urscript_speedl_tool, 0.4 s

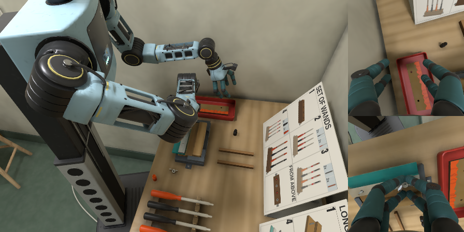R 7 769 683, 0 100 0, 44 0 90, 0, tips 18 -7 131, 19 5 130, -19 7 131, -19 -6 130. L 189 707 814, 44 89 -10, -45 12 -88, 66, tips 19 41 131, 19 -41 131, -19 -41 131, -19 41 131. Base. Camera 837, -5 73 68, 100 7 0

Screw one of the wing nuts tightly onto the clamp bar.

speedl(in_tool([-0.013, -0.003, -0.007, 0.01, 0.00, 1.23]), a=5) # right
rq_move(255) # right
set_thumb([0.000, -0.003, 0.000]) # right
set_index([0.000, 0.000, 0.000]) # right
set_middle([0.000, 0.000, 0.000]) # right
set_ring([0.000, 0.000, 0.000]) # right
speedl(in_tool([0.000, 0.000, 0.000, 0.00, 0.00, 0.00]), a=5) # left
rq_move(104) # left
set_thumb([0.000, 0.000, 0.000]) # left
set_index([0.000, 0.000, 0.000]) # left
set_middle([0.000, 0.000, 0.000]) # left
set_ring([0.000, 0.000, 0.000]) # left
set_base([0.000, 0.000, 0.000])
